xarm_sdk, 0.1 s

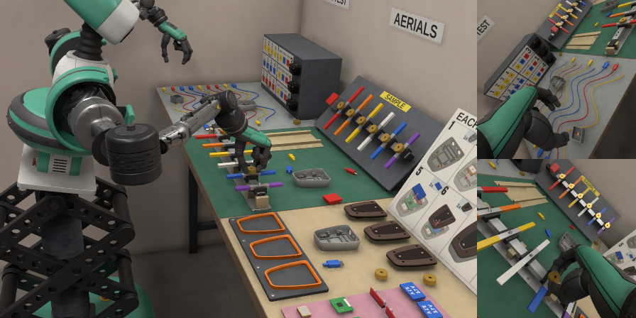R 462 -221 73, 0 0 -100, 97 25 0, 16, tips 16 33 123, 23 64 125, 5 64 125, -10 43 56, -22 41 51. L 398 500 174, 0 1 -100, -90 43 0, 50, tips 15 -14 125, 24 -79 125, 7 -80 125, -10 -40 66, -21 -39 59. Base. Camera 64 -1384 670, 27 86 -42, 96 -28 4
right.set_servo_cartesian([461.6, -221.4, 73.2, -179.9, -0.2, 104.6])
right.set_gripper_position(142)
right.move_thumb(15.6, 33.0, 123.4)
right.move_index(23.3, 63.5, 124.7)
right.move_middle(5.4, 64.5, 124.7)
right.move_ring(-10.1, 42.9, 55.8)
right.move_little(-21.7, 41.4, 50.9)
left.set_servo_cartesian([398.5, 500.0, 173.6, 179.8, 0.3, -115.4])
left.set_gripper_position(445)
left.move_thumb(15.1, -14.3, 124.6)
left.move_index(23.6, -79.3, 125.2)
left.move_middle(6.5, -79.7, 125.4)
left.move_ring(-9.6, -40.3, 65.8)
left.move_little(-21.5, -38.9, 59.5)
base.move(0.0, 0.0, 0.0)

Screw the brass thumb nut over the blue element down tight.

right.set_servo_cartesian([463.1, -221.6, 73.9, -179.8, 0.4, 78.1])
right.set_gripper_position(12)
right.move_thumb(18.2, 60.0, 111.4)
right.move_index(21.4, 49.9, 120.1)
right.move_middle(5.2, 48.5, 117.5)
right.move_ring(-10.4, 42.4, 56.0)
right.move_little(-21.3, 41.4, 50.9)
left.set_servo_cartesian([398.9, 499.7, 173.6, 179.8, 0.3, -115.4])
left.set_gripper_position(442)
left.move_thumb(15.1, -13.8, 124.6)
left.move_middle(6.6, -79.7, 125.4)
left.move_ring(-9.7, -40.2, 65.7)
left.move_little(-21.3, -38.9, 59.5)
base.move(-0.1, -0.1, 0.0)
